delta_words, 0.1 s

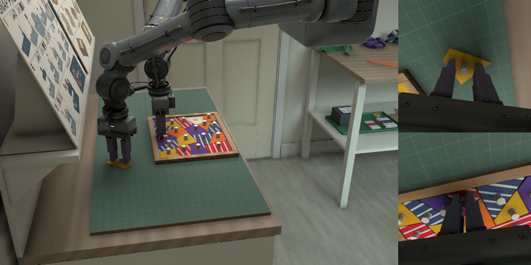R -124 612 1249, 0 100 0, -13 0 99, 10. L -227 619 1096, 0 100 0, -94 0 35, 30. Base. Camera 1499, 0 44 90, 100 1 0

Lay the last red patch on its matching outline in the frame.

R down 1 tipaway 0 open 11 L right 0 close 30
